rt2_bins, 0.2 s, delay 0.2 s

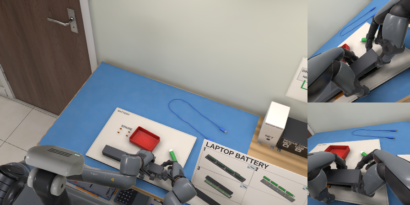R 501 -107 43, 2 71 -71, 98 -16 -13, 18, tips 15 23 123, 26 71 125, 6 44 65, -13 42 57. L 491 -40 30, -2 0 -100, -100 3 2, 62, tips 17 -7 124, 27 -85 124, 6 -88 124, -13 -40 67. Base. Camera -197 -337 1409, 59 23 -78, 38 -92 2

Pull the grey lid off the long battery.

0 128 128 128 128 128 128 245 128 128 128 128 128 128 128 128 128 128 128 128 134 128 134 128 128 128 101 128 126 128 128 129 129 128 125 128 128 128 128 128 128 128
